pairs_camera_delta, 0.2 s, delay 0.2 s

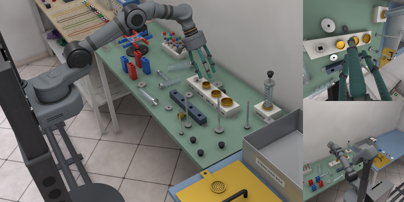R 263 -128 1648, 41 88 26, 81 -21 -54, 63. Base. Camera 1069, -13 -79 -60

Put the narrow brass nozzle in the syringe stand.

position x=-6 y=+12 z=+39 rotation rx=+20.7 ry=-2.5 rz=+11.9
